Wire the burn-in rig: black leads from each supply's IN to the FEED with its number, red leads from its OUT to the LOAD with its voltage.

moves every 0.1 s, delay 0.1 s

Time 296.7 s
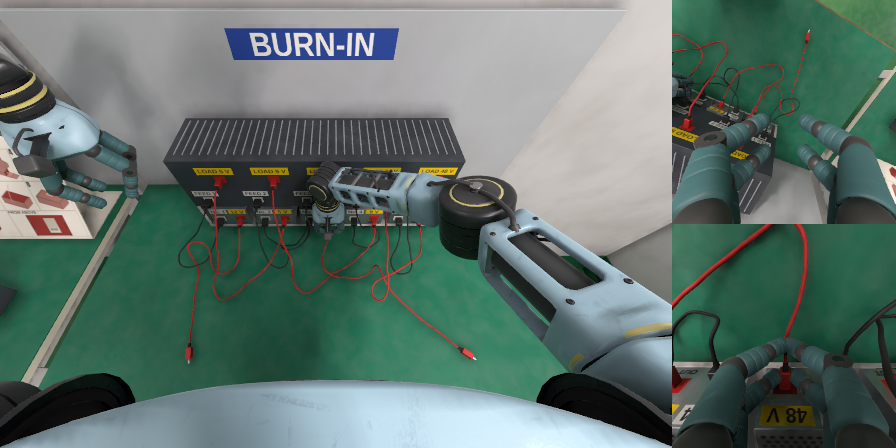C557 R498657351501599510400501499000t519498630i519506631m481512630r481491630e551572301 L415574317500600500409500458028t518522631i519478631m481478631r481522631e377542255 E500557

R501499505502500500500
R501499504
hold
hold
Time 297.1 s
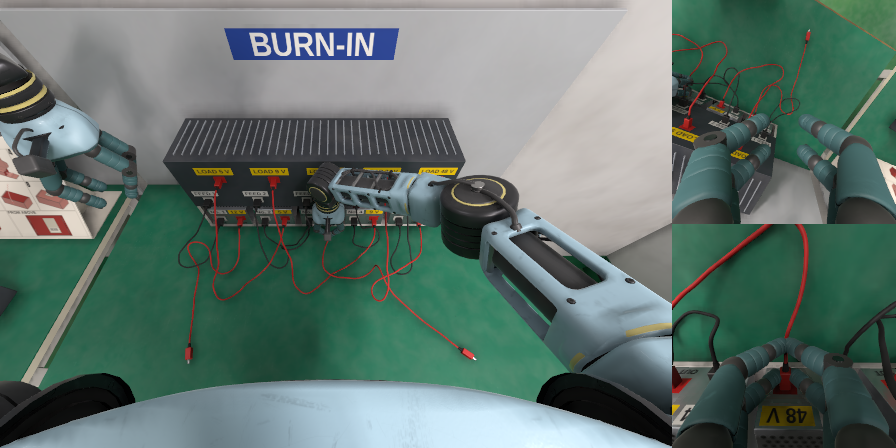C557 R498658350501599511400501500000t519498630i519506631m481512630r481491630e551572300 L415574316500600500409500458028t518522631i519478631m481478631r481522631e377542255 E500557

hold
R501499502
R501499499t499537465i500451437m500450443r500549442
R501499498t499528477i500457457m500456461r500543460
Rt500505494i500483488m500480489r500518489
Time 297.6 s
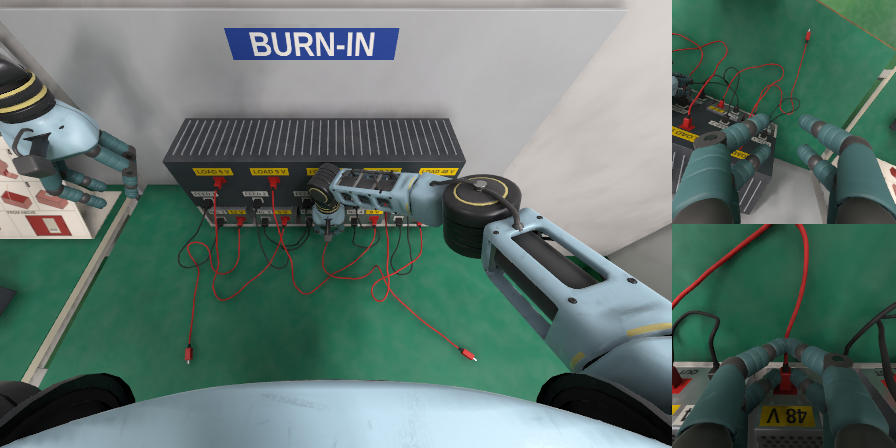C557 R498658349501599511400501500000t519498630i519506631m481512631r481491630e552572300 L415574316500600500409500458028t518522631i519478631m481478631r481522631e377542254 E500557

Rt500485501i500510499m500504500r500493500
Rt500483502i500515501m500508501r500489501
Rt499483502i500517501m500508500r500489500
Rt499492501r500493501
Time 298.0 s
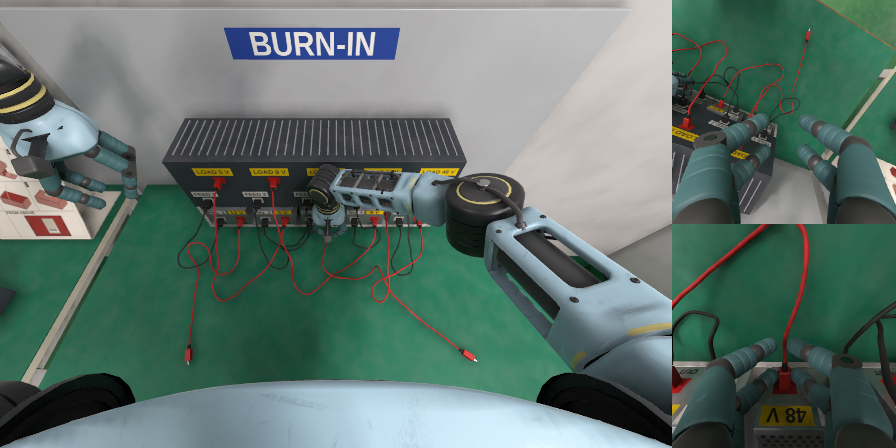C557 R498657349501599512400501500015t519483631i519514630m481517631r481484631e553571300 L415574316500600500409500458028t518522631i519478631m481478631r481522631e377542253 E500557

Rt500499500i500504500m500502500r500498500
R501497498t500502500i500499500e498496501
R501488493m500499500r500501500
R501478485500501500500t500501500
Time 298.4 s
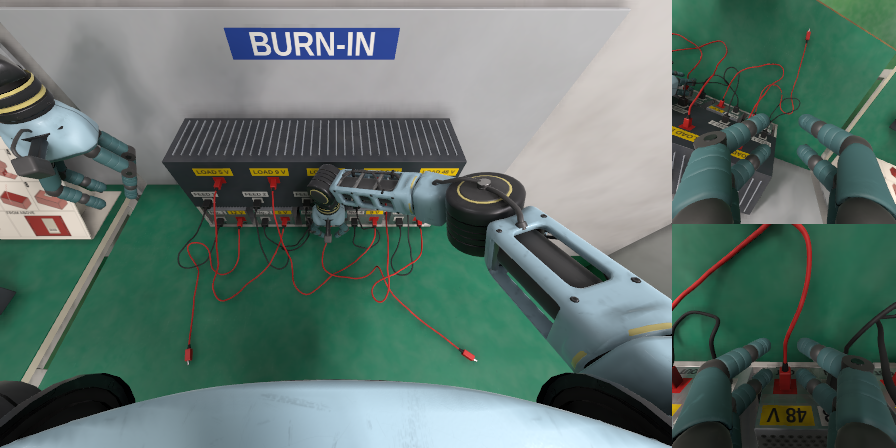C557 R498657349501599512400501499025t518480631i519521631m481520631r481479631e554571300 L415574316500600500409500458028t518522631i519478631m481478631r481522631e377542253 E500557

R502471467500504500500
R503471448499508500500
R506477431499517500500e532482504
R510485421498526501500e527489502
